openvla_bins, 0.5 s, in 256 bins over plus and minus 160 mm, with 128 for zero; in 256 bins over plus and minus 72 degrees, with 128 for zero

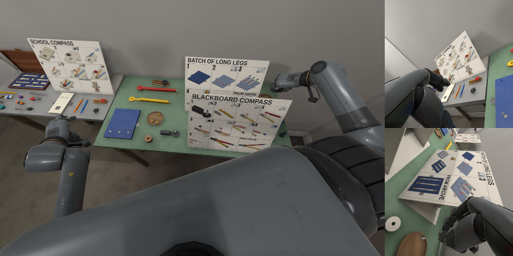R 452 -209 691, 19 3 98, -93 -31 19, 0, tips 24 40 123, 24 57 123, 6 34 83, -12 31 78. L -504 12 557, -27 13 96, 46 89 1, 96, tips 17 13 122, 29 -106 123, 6 -107 125, -18 -107 121. Base. Head -18 63. Camera 675, 0 -46 -89

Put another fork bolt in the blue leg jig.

59 115 72 125 123 130 0 128 128 128 128 128 128 128 128 128 128 128 128 128 128 128 128 128 128 255 128 128 128 128 128 128 128 128 128 128 128 128 128 128 128 128 128
